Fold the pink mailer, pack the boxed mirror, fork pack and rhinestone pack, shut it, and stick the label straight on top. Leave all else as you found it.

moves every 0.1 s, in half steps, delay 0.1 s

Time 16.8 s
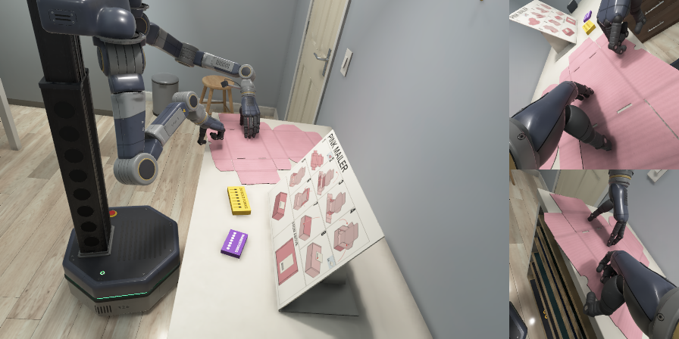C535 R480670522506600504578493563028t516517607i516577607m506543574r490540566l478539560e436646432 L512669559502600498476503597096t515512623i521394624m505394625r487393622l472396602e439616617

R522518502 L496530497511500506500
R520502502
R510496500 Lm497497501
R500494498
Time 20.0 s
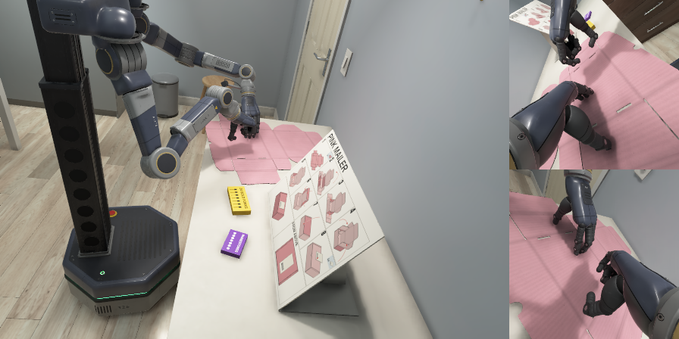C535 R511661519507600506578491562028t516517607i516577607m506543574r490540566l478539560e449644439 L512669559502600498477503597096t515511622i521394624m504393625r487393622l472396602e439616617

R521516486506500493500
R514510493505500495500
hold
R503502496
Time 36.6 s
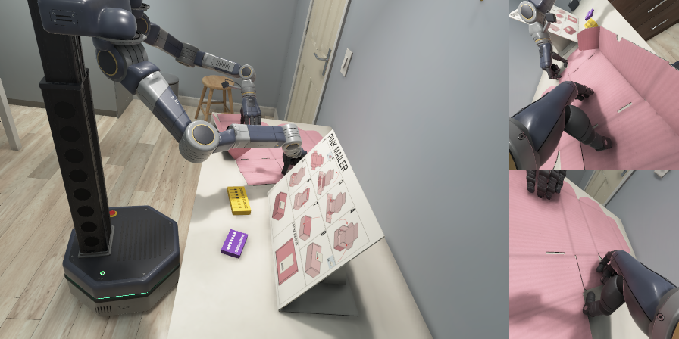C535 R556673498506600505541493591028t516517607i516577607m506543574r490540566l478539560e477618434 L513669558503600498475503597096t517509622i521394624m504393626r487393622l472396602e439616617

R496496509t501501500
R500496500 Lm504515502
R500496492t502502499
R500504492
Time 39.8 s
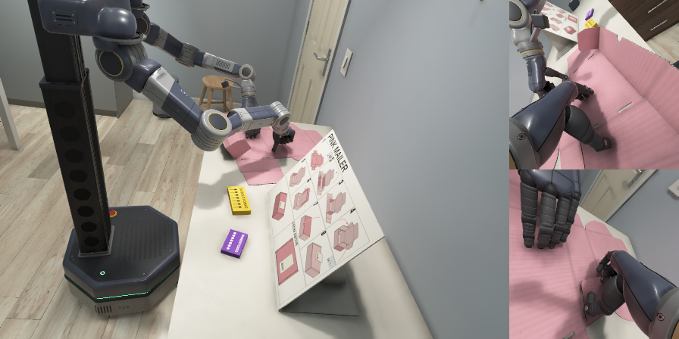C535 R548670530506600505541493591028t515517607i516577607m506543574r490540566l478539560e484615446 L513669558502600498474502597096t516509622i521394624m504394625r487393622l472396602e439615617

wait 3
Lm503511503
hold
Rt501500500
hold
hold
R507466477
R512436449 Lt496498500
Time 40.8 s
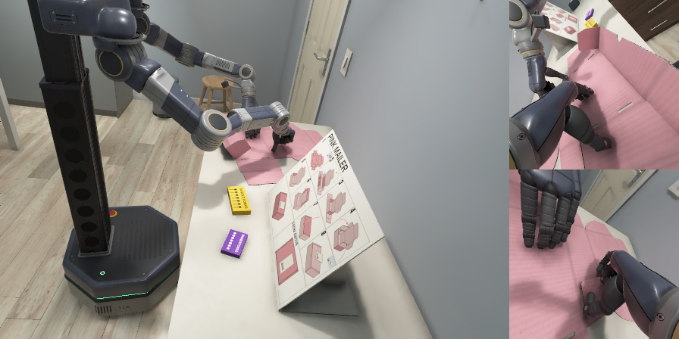C535 R548670530506600505541493591029t516517607i516577607m506543574r490540566l478539560e484615446 L513669558502600498474502597096t516509622i521394624m504394625r487393622l472396602e439616617

R511446425
R501474416500502500500e479494443
R463494431502510502500e463506433
R426500450503518505500e445518428
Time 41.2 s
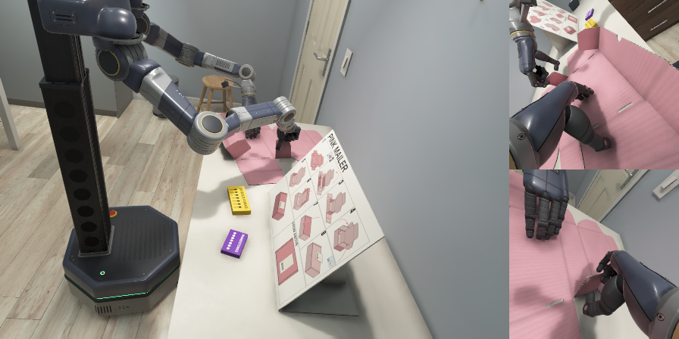C535 R548660514506600505543493590029t516517607i516577607m506543574r490540566l478539560e479613431 L513669558502600498474502597096t516509622i521394624m504394625r487393622l472396602e439615617

R417504455501526506500
R429506449498532508500
R446506444499542506500
R461508439497550505500
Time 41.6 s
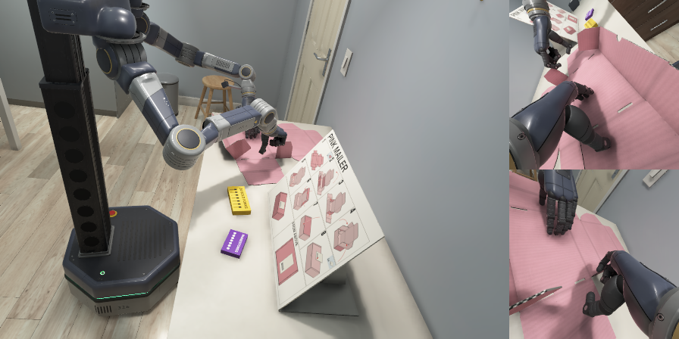C535 R532660502504600505561494579029t516517607i516577607m506543574r490540566l478539560e464618418 L513669558502600498474502597096t515509622i521394624m504394625r487393622l472396602e439615617

R466508436497552505500
R468508434497550505500
R470506435497552504500e444526485
R470506435497552504500
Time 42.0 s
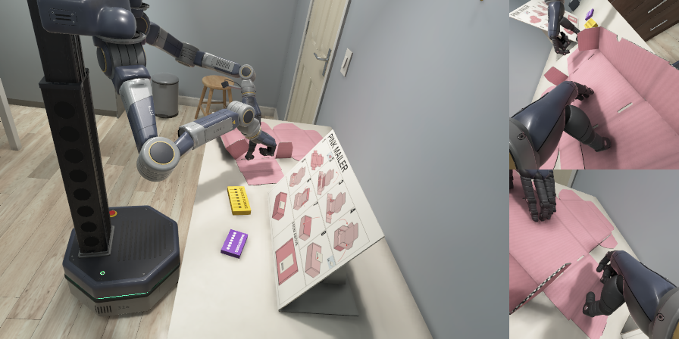C535 R525661490502600503584497554029t516517607i516577607m506543574r490540566l478539560e454623414 L513669558502600498474502597096t515509622i521394624m504394625r487393622l472396602e439615617

R470508435497552504500 Lm503510502
R474512438497552505500
R480516449497552505500
R484516458497552504500e480524516 Lm504510503
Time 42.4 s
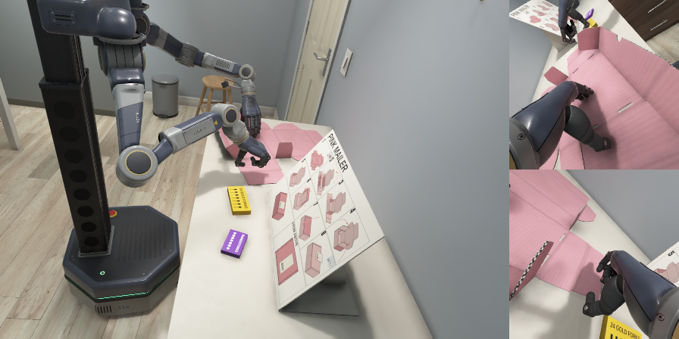C535 R519663475501600501599499516029t516517607i516577607m506543574r490540566l478539560e441630413 L513669558502600498474502597096t515509622i521394624m504394625r487393622l472396602e439615617

R487518463497552504500
R489520465499550504500
R491524474499542504500
R493528482500530502500
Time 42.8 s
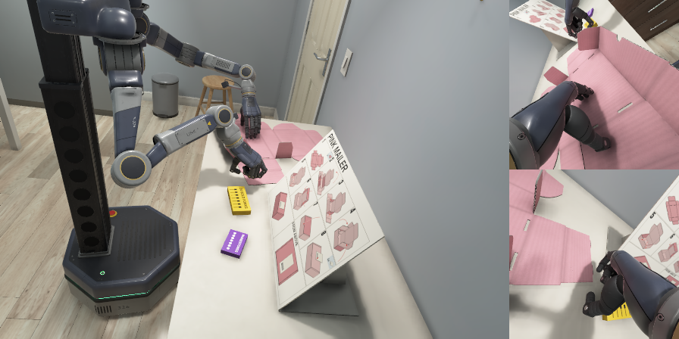C535 R515667465498600501596502473029t516517607i516577607m506543574r490540566l478539560e436637419 L513669558502600498474502597096t515509622i521394624m504394625r487393622l472396602e439615617

R495532497498514502500 Lt497499500
R494532509
R494520519500500500500
R494506521e507502506
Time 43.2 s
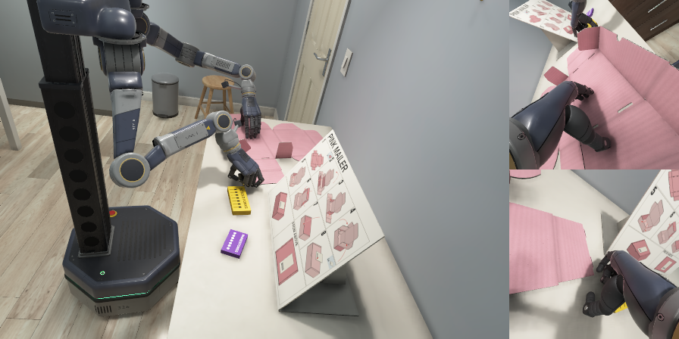C535 R514674465498600501593503464029t516517607i516577607m506543574r490540566l478539560e434640422 L513669558502600498474502597096t515509622i521394624m504394625r487393622l472396602e439615617

R494492519i500500501
R497484516 Lt498499501m503510504
R500492512
R500502508i501495499 Lm503508504
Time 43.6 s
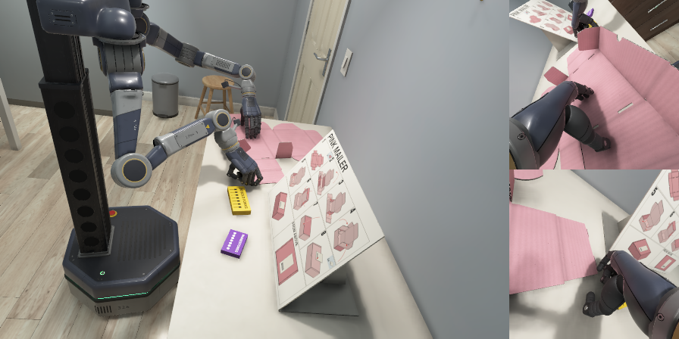C535 R513672467498600501593502462031t516517607i515581608m506543574r490540566l478539560e436639422 L513669558502600498474503597096t515510622i521394624m504395625r487393622l472396602e439616617

R502504500 Lt498498500m503508503
R504502493i501494499 Lm503507503
R502500492i501495499
Ri501496499 Lm503508502
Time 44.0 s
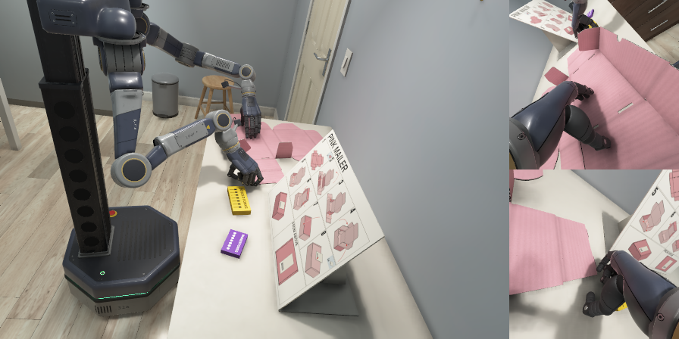C535 R514673466497600501593503463028t516517607i516576608m506543574r490540566l478539560e435639421 L513669558502600498474503597096t515509623i521394624m504394626r487393622l472396602e439616617

Lt499499500m503508502
Ri500499499
hold
Ri500501500 Lm503507502
hold
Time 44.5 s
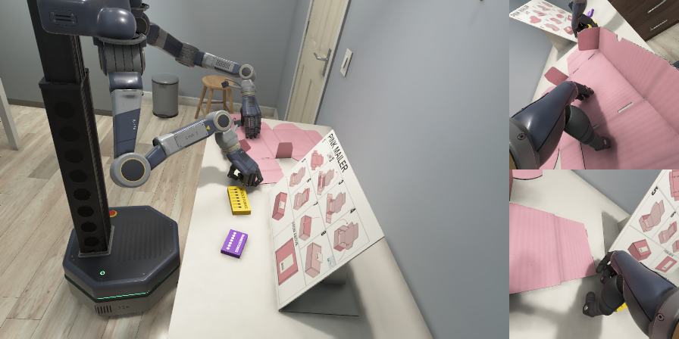C535 R514673465498600501593503464028t516517607i517575607m506543574r490540566l478539560e435639421 L513669558502600498475502597096t515509622i521394624m504394625r487393622l472396602e439616617

hold
R500506502i500501500
R500512502
R498510510i500501500 Lt499499500
R494504517
R496504518i500501501
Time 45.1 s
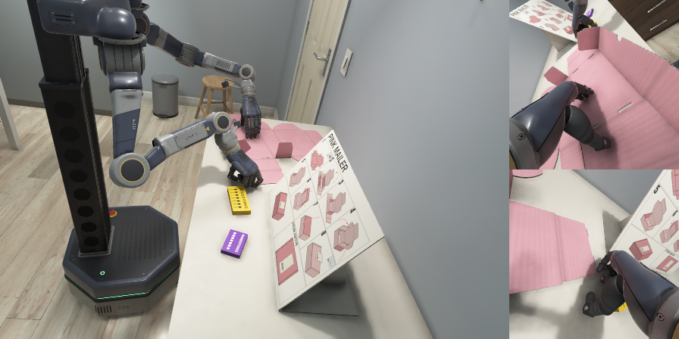C535 R514674466498600501593502463029t516517607i516577607m506543574r490540566l478539560e435640422 L513669558502600498475502597096t515509622i521394624m504394625r487393622l472396602e439615617

R499502516
R500496512i500499501 Lt500499501
R500486512i500498501 Lm503506503
R500474510
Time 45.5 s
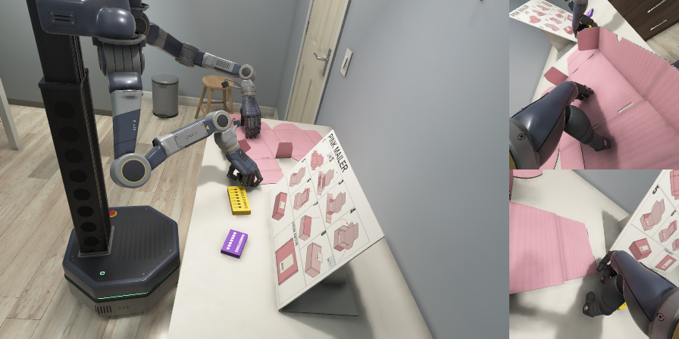C535 R513673466498600501593502463030t516517607i516580608m506543574r490540566l478539560e435640422 L513669558502600498475502597096t515509622i521394624m504394625r487393622l472396602e439616617

R498464512i501495500 Lt500499500
R496454518i501495499e529488498
R496448522i501494499e537486497
R494442531500494500500i501494498
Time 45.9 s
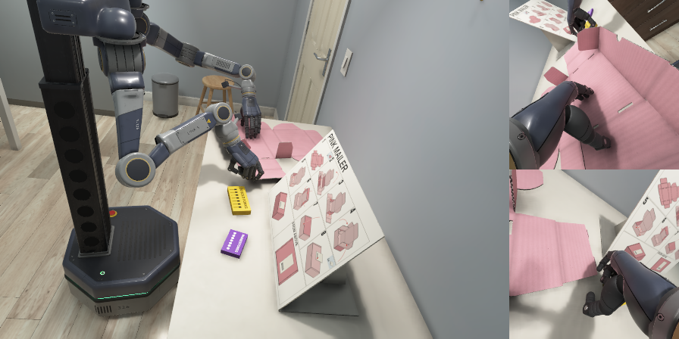C535 R513666468498600501593502463030t516517607i515580609m506543574r490540566l478539560e439638422 L513669558502600498475502597096t515509623i521394624m504394625r487393622l472396602e439615617

R490438539500490500500i501494498 Lm503505503
R489438545500486502500i501494498
R489440543500486502500i500500499
R486446548500484500500i500502501e555476511
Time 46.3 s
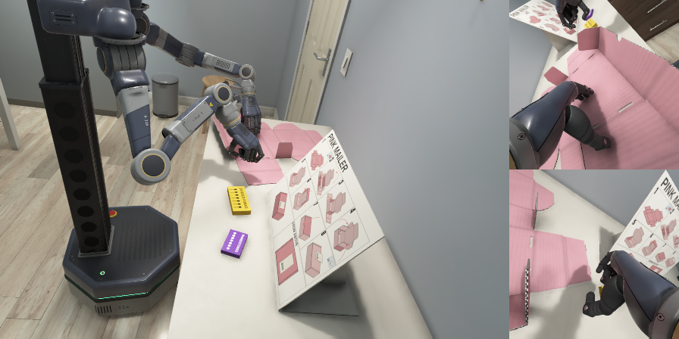C535 R512653475498600500595502468027t516517607i516574607m506543574r490540566l478539560e450635424 L513669558502600498475502597096t515508623i521394624m504394625r487393622l472396602e439615617

R485454552500482500500i500503501e554474515
R485460556500480500500i500502501e551478521 Lm502506502
R486468560502478500500e546482526 Lt501500500
R485478562502476500500
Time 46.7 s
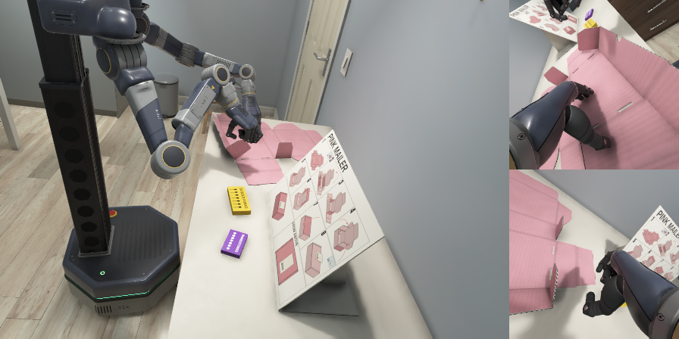C535 R508642486498600500598502481028t516517607i516576608m506543574r490540566l478539560e461630428 L513669558502600498475502597096t515508623i521394624m504393625r487393622l472396602e439615617

R485488564500476502500
R485500562500476500500
R486510560500474500500
R485518556500472500500e511500517
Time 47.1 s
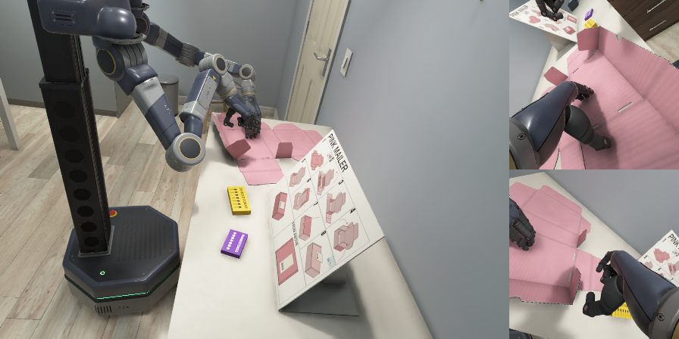C535 R505639500497600500600503500029t516517607i516577608m506543574r490540566l478539560e469628434 L513669558502600498475502597096t515508623i521394624m504394625r487393622l472396602e439615617

R487526553502472500500e504502509
R491534543502474500500
R493538535500474500500
R495538524500476500500
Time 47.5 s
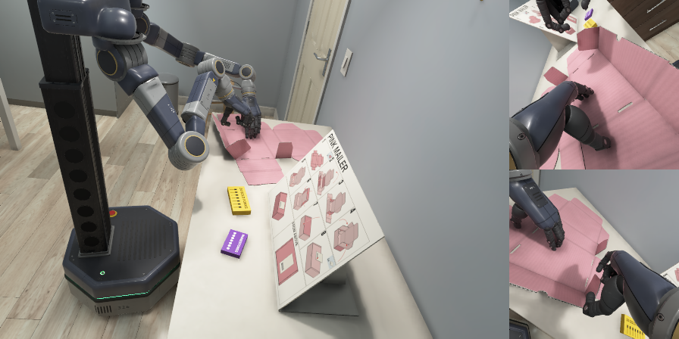C535 R502646512497600499597503523029t516517607i516577608m506543574r490540566l478539560e470629437 L513669558502600498475502597096t515508622i521394624m504394625r487393622l472396602e439615617

R497534514502482500500
R499520506502490500500
hold
hold
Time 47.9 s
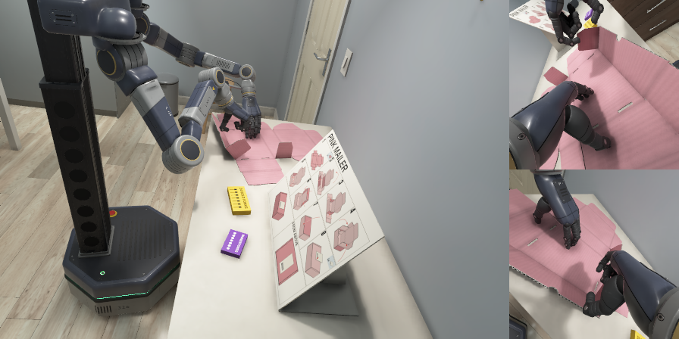C535 R502651515497600499594503534029t516517607i516577608m506543574r490540566l478539560e467631435 L513669558502600498475502597096t515508622i521394624m504394625r487393622l472396602e439615617

hold
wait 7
R500460500
R500418498500502500500e548460516 Lt502500500
R506412483500508500500e547454510
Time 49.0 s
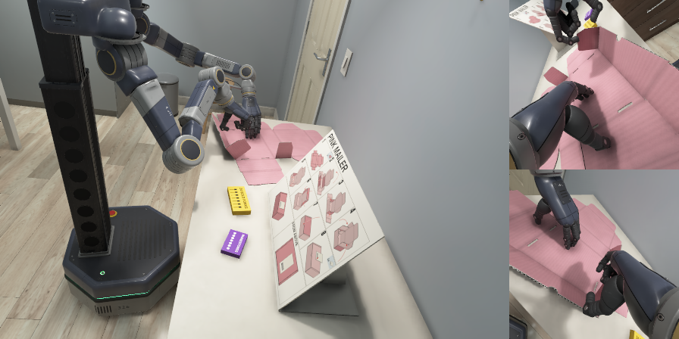C535 R502648515497600499594503534029t516517607i516577608m506543574r490540566l478539560e468630436 L513669558502600498475502597096t515509622i521394624m504394625r487393622l472396602e439615617

R510428461500514500500
R515458434500524500500
R522486413500534500500
R523500405500538502500e464508456
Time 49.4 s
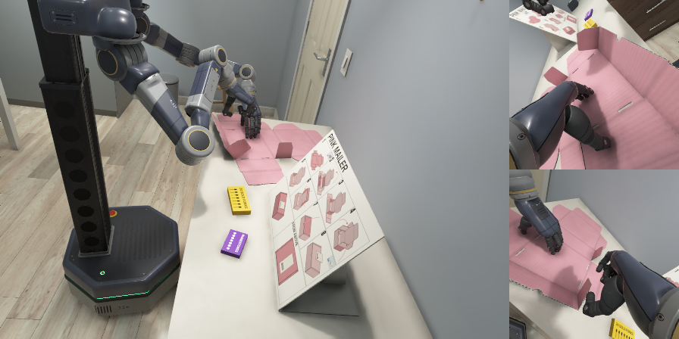C535 R504632506498600500597502523029t516517607i516577608m506543574r490540566l478539560e474623435 L513669558502600498475502597096t516508622i521394624m504394625r487393622l472396602e439615617

R523502405498538502500e464504456
R523500405498538500500e463506460
R523500405498538500500e462506464
R523502407498538500500e464504468
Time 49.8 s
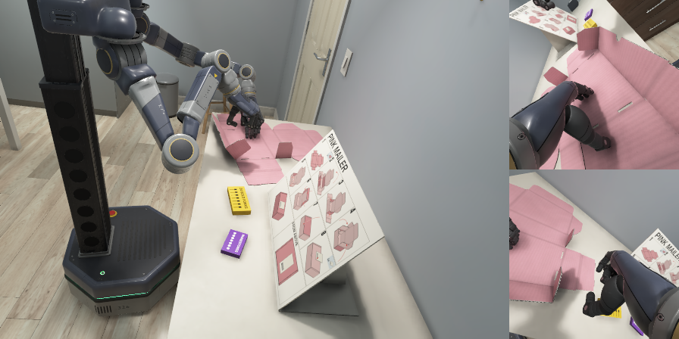C535 R509632485497600501600503494029t516517607i516577608m506543574r490540566l478539560e465625425 L513669558502600498475502597096t516509622i521394624m504394625r487393622l472396602e439615617

R524506411500536500500e463506472
R519530426500528500500
R512560449498520500500 Lm502505503
R505582475498510500500
